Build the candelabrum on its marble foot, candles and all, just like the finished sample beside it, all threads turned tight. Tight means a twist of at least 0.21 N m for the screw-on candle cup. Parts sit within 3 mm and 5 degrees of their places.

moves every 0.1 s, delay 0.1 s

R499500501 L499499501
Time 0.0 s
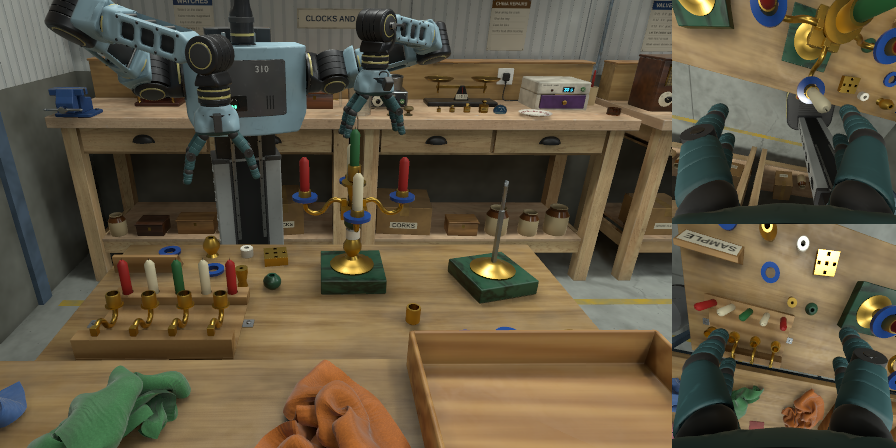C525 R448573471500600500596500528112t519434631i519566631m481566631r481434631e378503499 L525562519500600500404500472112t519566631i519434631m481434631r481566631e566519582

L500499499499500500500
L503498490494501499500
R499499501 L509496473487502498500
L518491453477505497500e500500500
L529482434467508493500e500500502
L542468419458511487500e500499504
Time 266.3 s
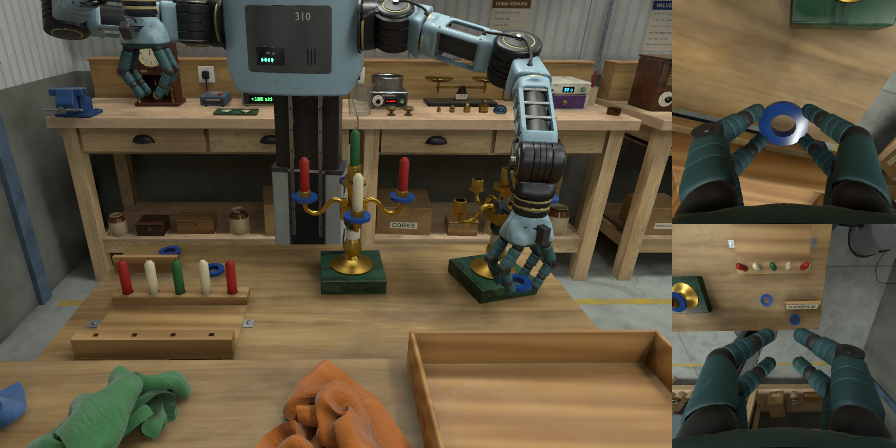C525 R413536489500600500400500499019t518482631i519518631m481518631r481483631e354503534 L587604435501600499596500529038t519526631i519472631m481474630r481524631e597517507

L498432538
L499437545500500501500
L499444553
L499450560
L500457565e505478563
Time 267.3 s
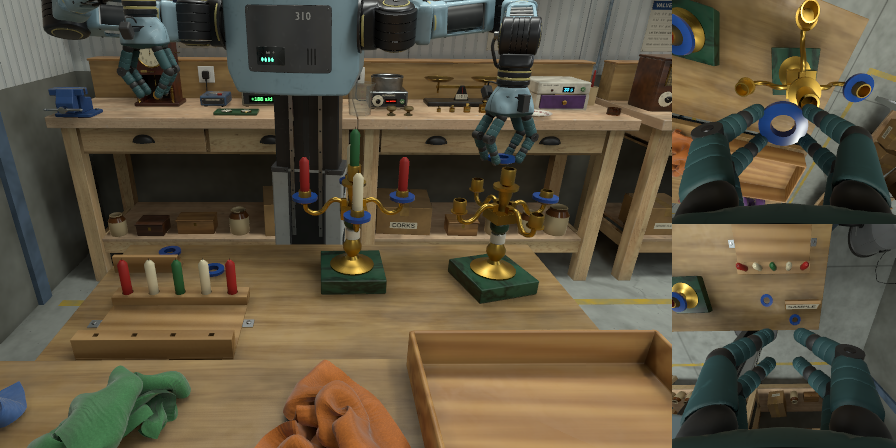C525 R413536489500600500400500499019t518482631i519518631m481518631r481483631e354503534 L587564480500600497596501529038t519526631i519472631m481474630r481524631e603499556

L504529547
L503539534
L503539519e497499506
L502532510500500500500e501503499
L501519504
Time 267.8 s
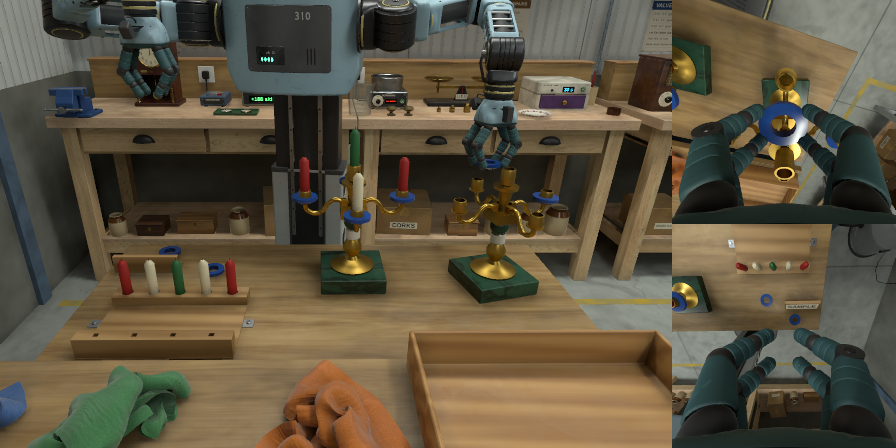C525 R413536489500600500400500499019t518482631i519518631m481518631r481483631e354503534 L589577500499600497596502529038t519526631i519472631m481474630r481524631e595495572

hold
hold
hold
L497501508
L495502515
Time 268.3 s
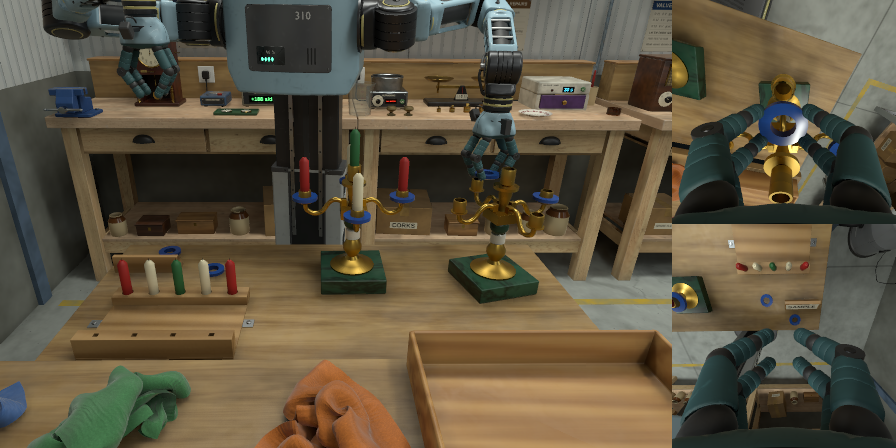C525 R413536489500600500400500499019t518482631i519518631m481518631r481483631e354503534 L589581500500600496596501529038t519526631i519472631m481474630r481524631e595495572

L493503521501500500500
L493503522
L495504516
L497506508
L499507502
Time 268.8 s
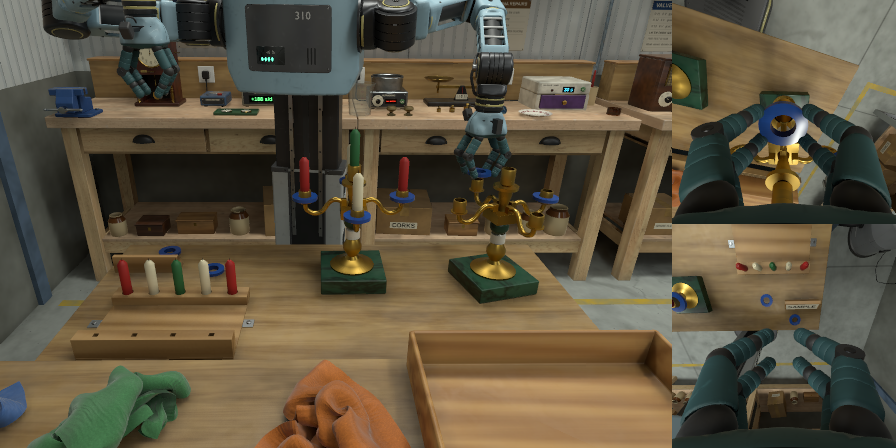C525 R413536489500600500400500499019t518482631i519518631m481518631r481483631e354503534 L586582507500600497596501529038t519526631i519472631m481474630r481524631e591493577

L500507500
L501506500
L500505501
L500503501
hold
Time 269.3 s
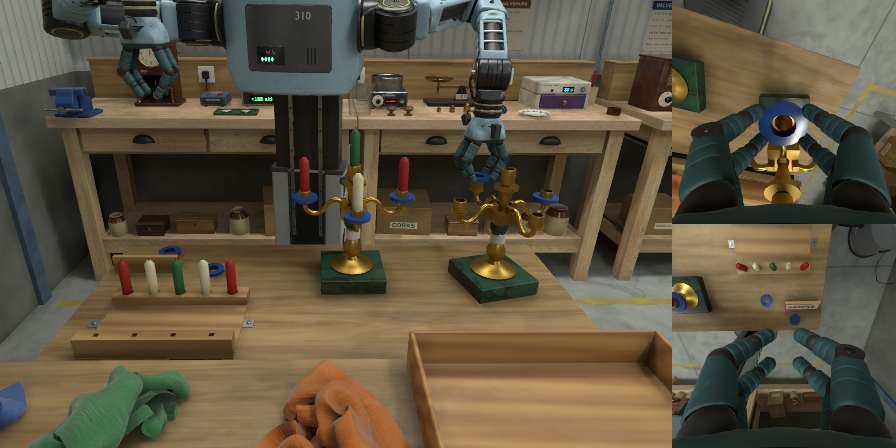C525 R413536489500600500400500499019t518482631i519518631m481518631r481483631e354503534 L586585508500600497596501529038t519526631i519472631m481474630r481524631e593493575

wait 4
L500500501
hold
hold
L500505500
L500511500
L500513500e505505494
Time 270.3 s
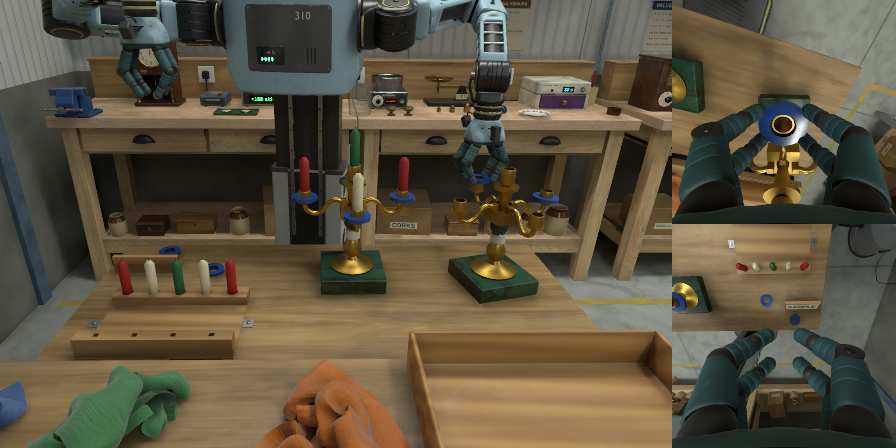C525 R413536489500600500400500499019t518482631i519518631m481518631r481483631e354503534 L586587507499600497596501529038t519526631i519472631m481474630r481524631e593493574

L500511501e503506496
hold
hold
L500500501
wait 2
Lt500496499i500505499m500507499r500494499
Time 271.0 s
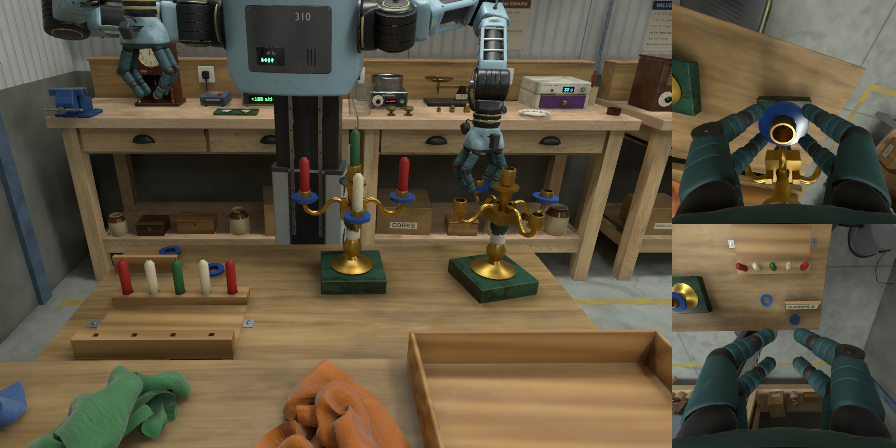C525 R413536489500600500400500499019t518482631i519518631m481518631r481483631e354503533 L587590507500600497596501529038t519526631i519472631m481474630r481524631e594495573

Lt499500500i500501500m500499500r500501500
Lt500502500i500498500m500498500r500502500
Lt500504500i500496500m500496500r500504500
Lt500507500i500493500m500494500r500508500
Li500493500m500494500r500509500
Li500497500m500496500r500506500
hold
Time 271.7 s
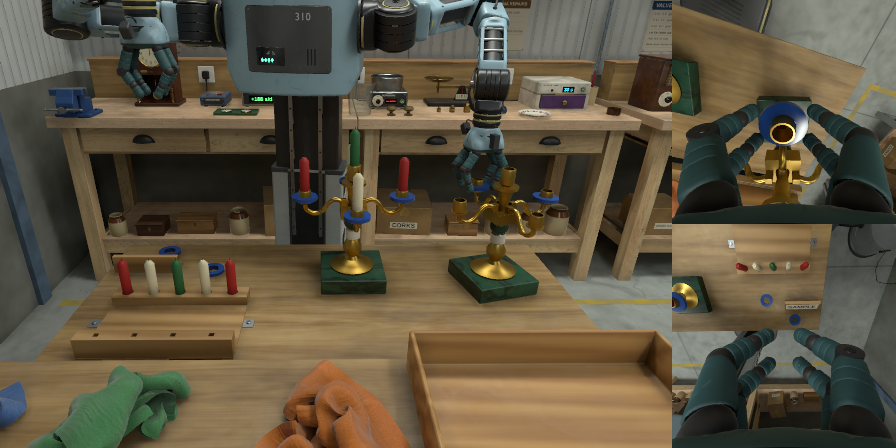C525 R413536489500600500400500499019t518482631i519518631m481518631r481483631e354503533 L587590507500600497596501529052t519533631i519465631m481467631r481533631e594495573

Li500501500
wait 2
R498510502t500488500i500512500m500512500r500488500 L499490501
R496524503t500483500i500517500m500517500r500482500 L500480500500501500500
R492544505500501500500 L505470496500506500500
R488559507 L512465491500513500500
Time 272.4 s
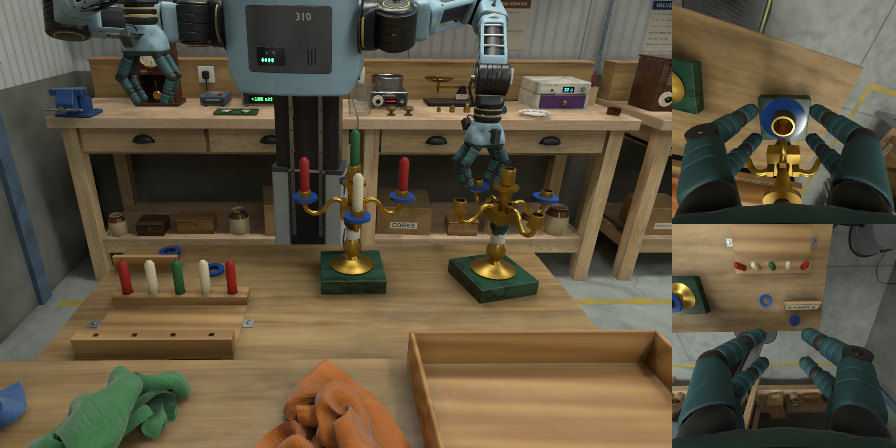C525 R412544489500600500400500499047t518468631i519531631m481531632r481469631e354505536 L587585507499600497596501527053t519534631i519465631m481466631r481534631e593493575

R486570508500501500500i500504500 L521458480501525500500e503502496
R486575509499501500500 L527453470501536500500
R487577511499502500500 L522452463501543499500
R488577515499502500500 L511456461501545499500
R489576521499502500500 L494465462500545499500e517508468
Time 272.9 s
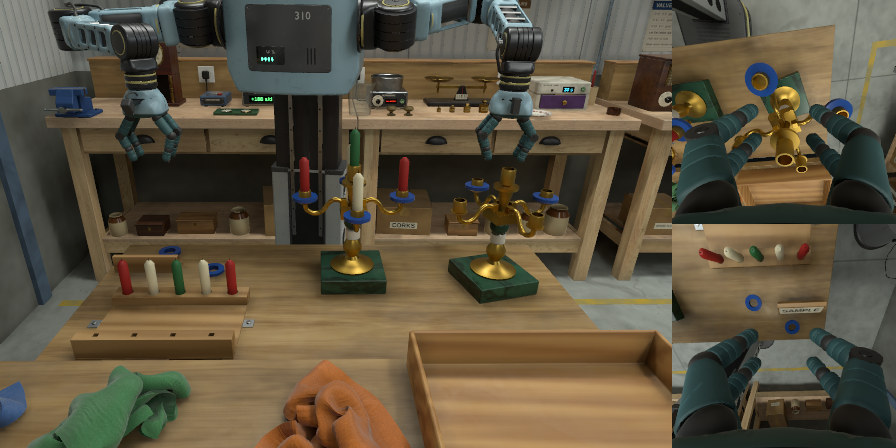C525 R406573493500600501400500501053t518466631i519534631m481534631r481465631e352511545 L595567496499600499599501483053t519534631i519466631m481466631r481534631e595494572

R490575527499502500500 L482474465500543499500e516509466
R491574532 L477485471500536499500e514510470
R492572534499502500500 L480494479500526499500
R493570534 L487499488500515500500
R494565531499502500500
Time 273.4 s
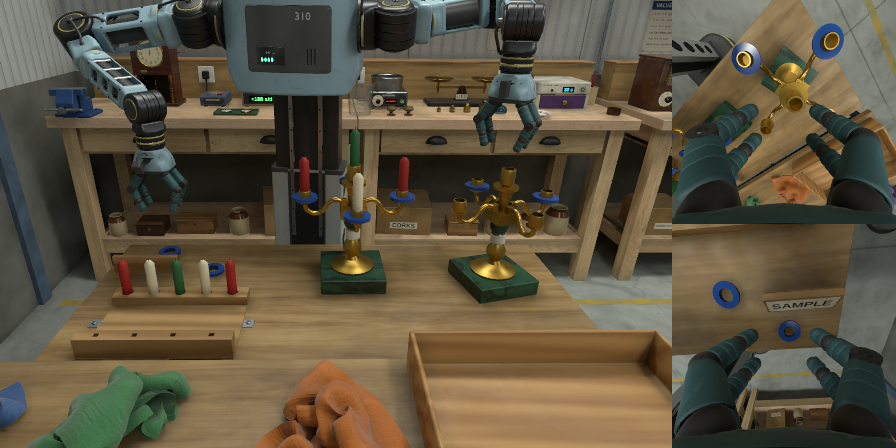C525 R402606504500600500400500504053t518466631i519535631m481534631r481465631e352516551 L589559483500600500575500434053t519534631i519466631m481466631r481534631e601497559

R495552524
R497537517
R498520510
R499509505
hold
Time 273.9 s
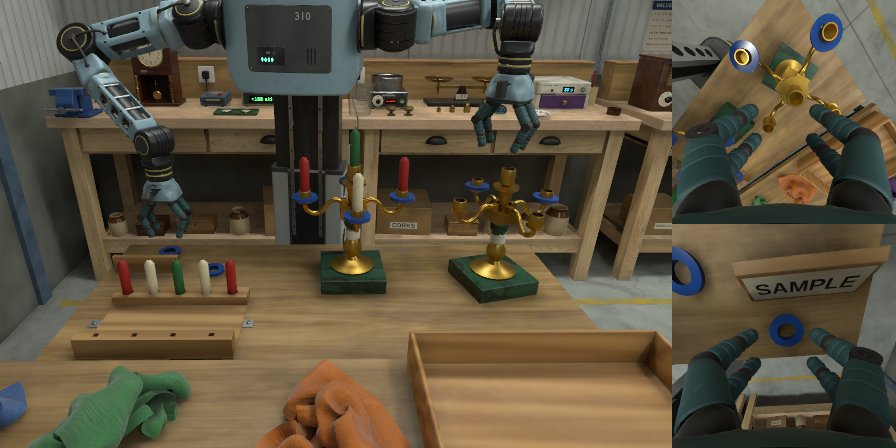C525 R401624513500600500400500506053t518466631i519535631m481534631r481465631e353522550 L588559482500600500573500432053t519534631i519466631m481466631r481534631e602497557

hold
hold
hold
hold
R500500499
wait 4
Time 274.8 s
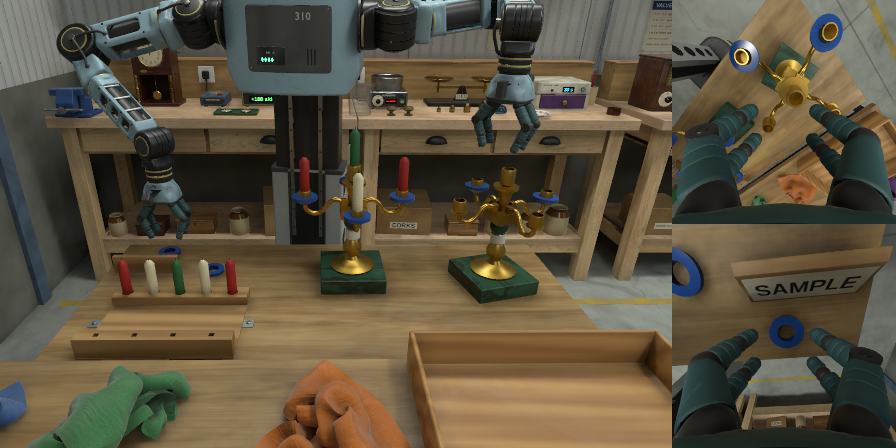C525 R400625512500600500400500506053t518466631i519535631m481534631r481465631e353522549 L588559482500600500573500432053t519534631i519466631m481466631r481534631e602497557

R500508501e501502493
R499518502
R499528502
R499532502
R500528501
R500521501
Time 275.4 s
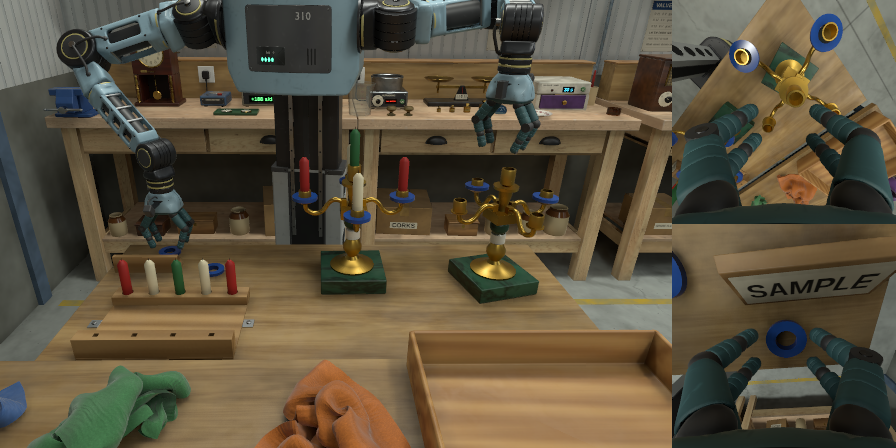C525 R400633513500600500400500506053t518466631i519535631m481534631r481465631e354526545 L588559482500600500573500432053t519534631i519466631m481466631r481534631e602497557

R500511501
hold
R500501501
R500501501500501500500t500505500i500495500m500495500r500505500
hold
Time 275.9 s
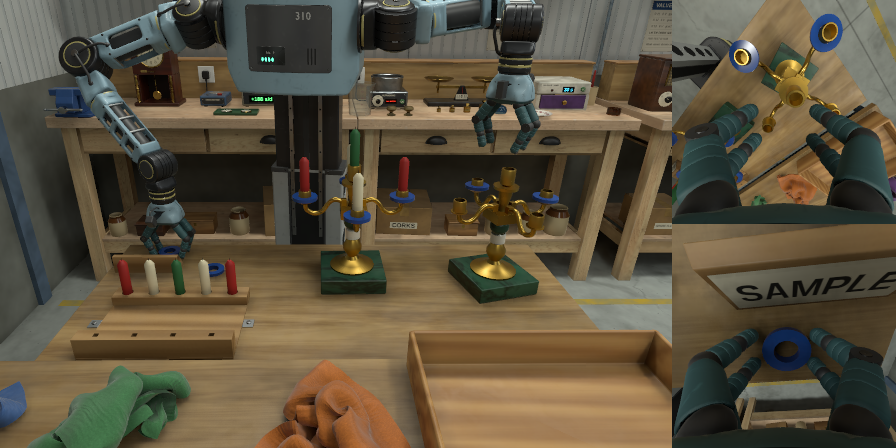C525 R400638513500600500400500506052t518466631i519534631m481535631r481465631e356529543 L588559482500600500573500432053t519534631i519466631m481466631r481534631e602497557

Ri500495500
R499501501500500500500t500505500i500495500m500495500r500505500
Rt500505500i500495500m500495500r500505500
Rt500505500i500495500m500495500r500505500
Rt500505500i500495500m500495500r500505500
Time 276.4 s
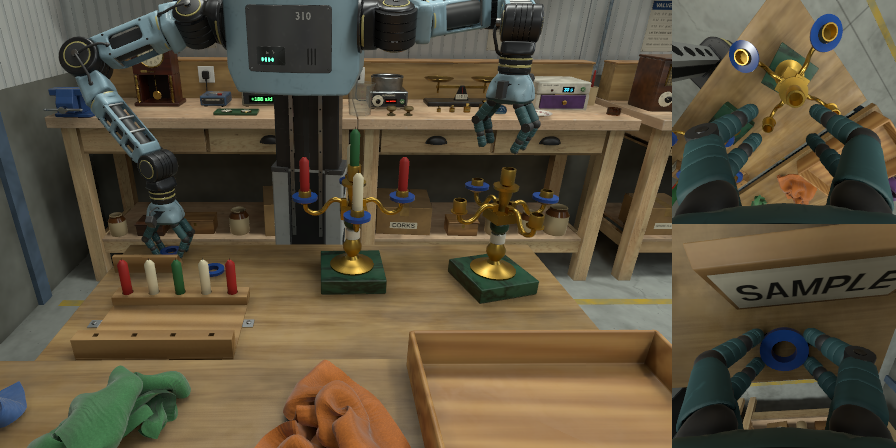C525 R400638513500600500400500506038t518473631i519527631m481530631r481471631e356529543 L588559482500600500573500432053t519534631i519466631m481466631r481534631e602497557

Rt501500500i500499500m500498500r500501500
Rt500503499i500495499m500494499r500505499
Rt500506498i500490497m500489497r500511497
Rt500509497i500486496m500485496r500515496
Rt500508498
Rm500487497
Rr500513497
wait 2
R500496500 L500491501
R500489500 L500481501
R502474498 L500467501
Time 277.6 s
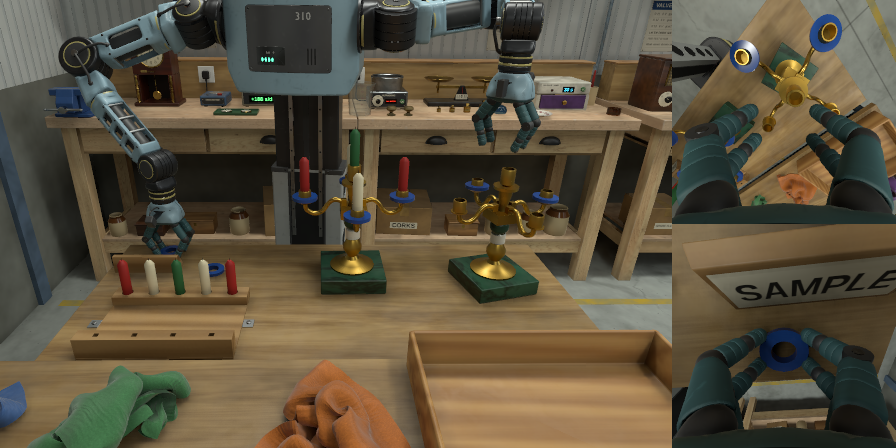C525 R400638513500600500400500506034t519475630i519525630m481528631r481473631e356529543 L588558482500600500573500432053t519534631i519466631m481466631r481534631e602497557

R505460494 L500459501
R512448484 L500461501
R520441474500501500500 L500469501
R528441465 L500482501
R532444458
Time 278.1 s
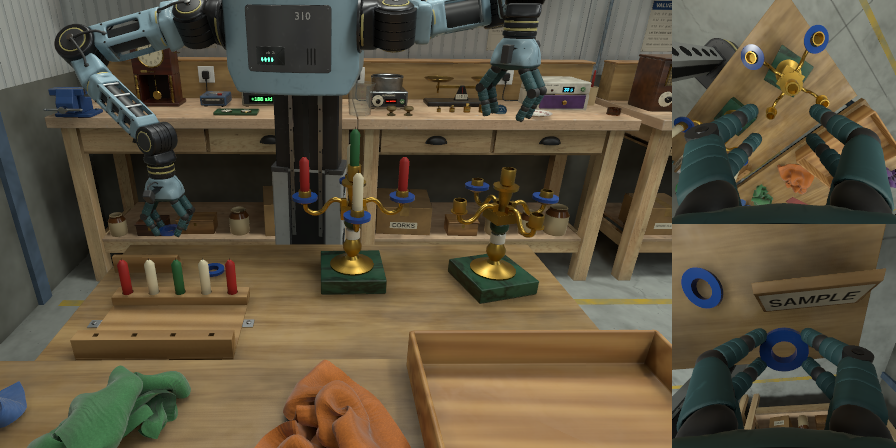C525 R405618506500600500400500507034t519475630i519525630m481528631r481473631e353523546 L588543483500600500573500432053t519534631i519466631m481466631r481534631e602497557

R535448454500501500500e510501458
R536450452
R537451451500502500500
R537451451
R536451452
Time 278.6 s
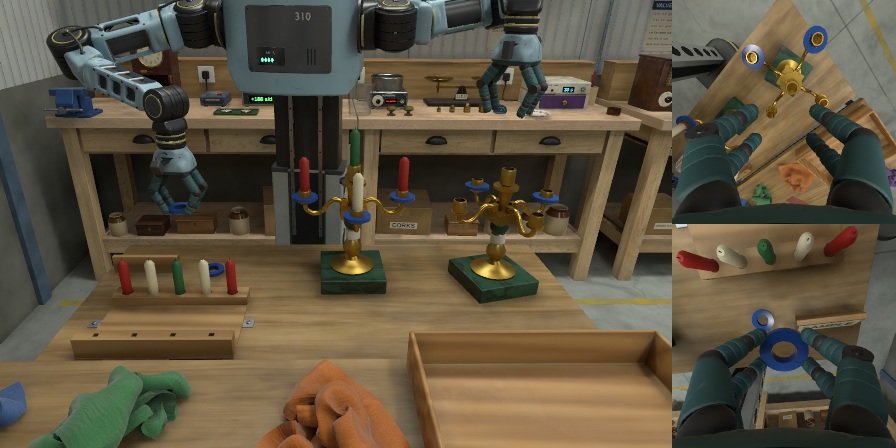C525 R420596486500600500400500509034t519475630i519525630m481528631r481473631e358523529 L588542482500600500573500432053t519534631i519466631m481466631r481534631e602497557

R535450452500501500500
R534450453
R535449453
R535450453499501499500
R535450453499502499500
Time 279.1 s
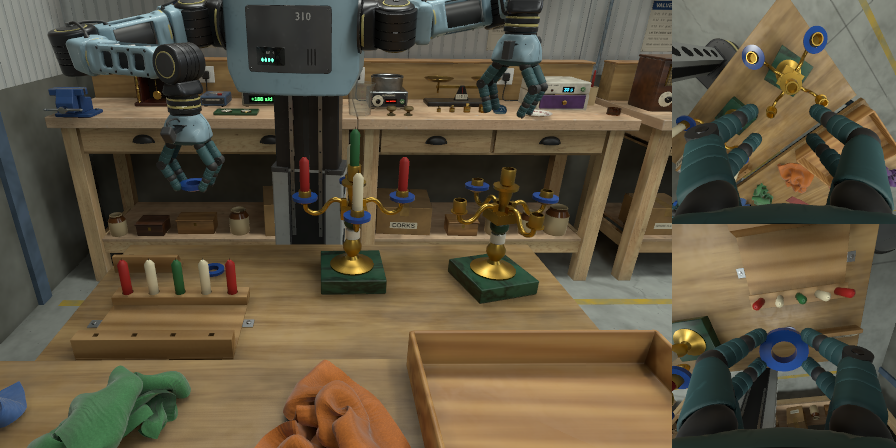C525 R438572462499600501401499511034t519475630i519525630m481528631r481473631e374518504 L588542482500600500573500432053t519534631i519466631m481466631r481534631e602497557

R534450453
R534450454
R533452456499501500500
R531456459
R524465467
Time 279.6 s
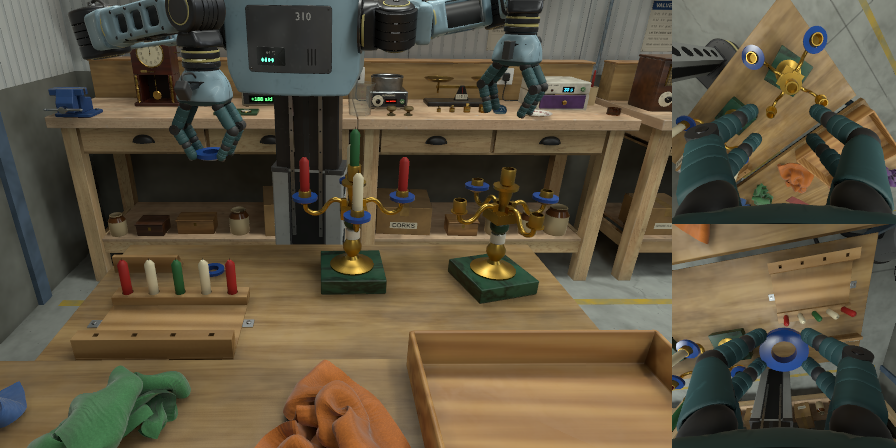C525 R453550442500600501401500513034t519475630i519525630m481528631r481473631e395508490 L588542482500600500573500432053t519534631i519466631m481466631r481534631e602497557

R517475477
R508486488
hold
R498499499
hold
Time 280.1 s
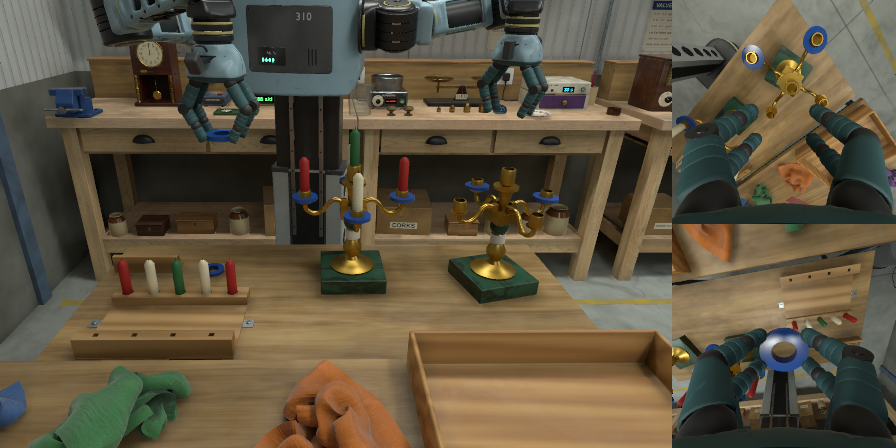C525 R458544435500600500401500513034t519475630i519525630m481528631r481473631e404504488 L588542482500600500573500432053t519534631i519466631m481466631r481534631e602497557

hold
hold
B500505506
L499499501 B500513517
B499523529
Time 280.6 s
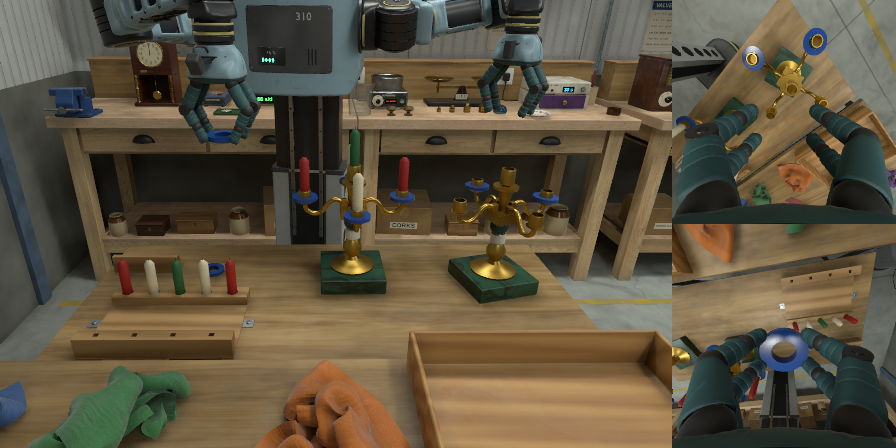C525 R460544435500600500401500512034t519475630i519525630m481528631r481473631e405504487 L590541483500600500574500433053t519534631i519466631m481466631r481534631e602497558

B498532540
B498541550
B497547559
R502499502 B496552565
B495555570
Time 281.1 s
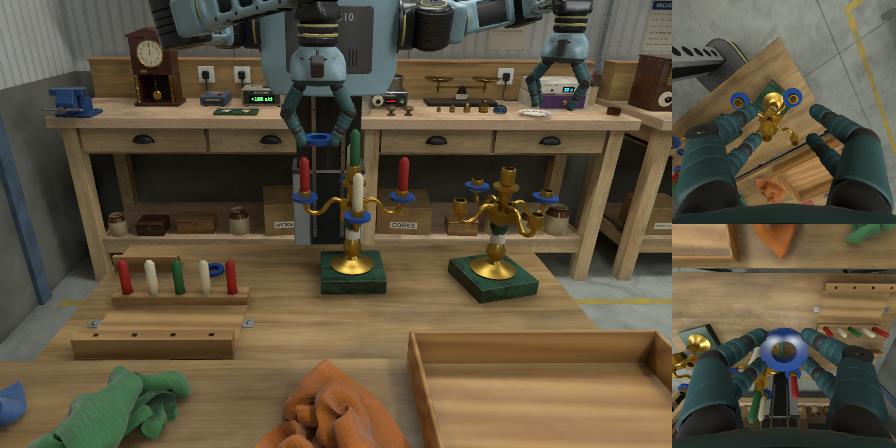C525 R503544432500600500400500494034t519475630i519525630m481528631r481473631e436504475 L623542503500600500585500447053t519534631i519466631m481466631r481534631e620497576

B495557572
Ri501488497m501487497r501513497 B495557572
Ri501488497m501487497r501513497 B496555569
Ri501487497m501487497r501513497 B496552565
Ri501487497m501487497r501513497 B497547559
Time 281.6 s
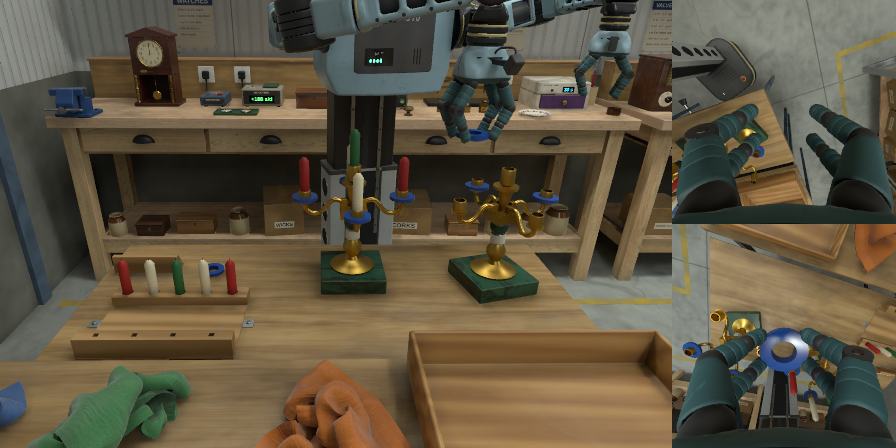C525 R567544443500600500405500469034t519475630i519525631m481528631r481473631e489504467 L664542542500600500596500470053t519534631i519466631m481466631r481534631e641497612

Ri501488497m501487497r501513497 B497540551
Ri501488497m501487497r501513497 B498532541
Ri501488497m501487497r501513497 B499524530
Ri502488497m502487497r502513497 B500514518
Ri502488497m502487497r502513497
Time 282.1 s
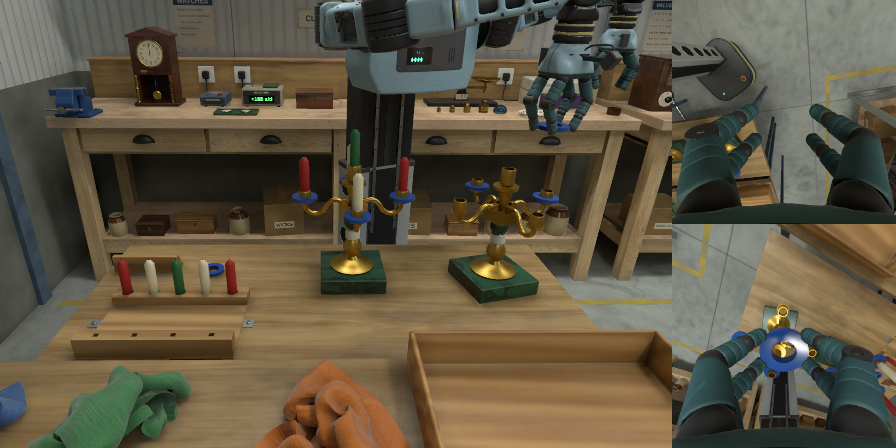C525 R603544458500600500411499454034t519475630i519525631m481528631r481472631e528504469 L683542571500600500599500486053t519534631i519466631m481466631r481534631e651497640

Ri502488497m502487497r502513497
Ri502488497m502487497r502513497
Ri502488497m502487497r502513497
Ri502488497m502487497r502513497
Ri502488497m502487497r502513497
